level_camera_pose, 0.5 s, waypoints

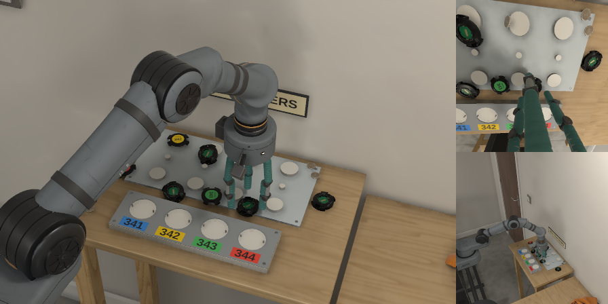R 51 1071 999, 0 100 1, 89 0 46, 59. Base. Camera 1104, 1 69 73, 100 -1 0
R513768500500600501589500546059 B500500500

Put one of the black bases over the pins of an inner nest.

R514767502507599515593488535063
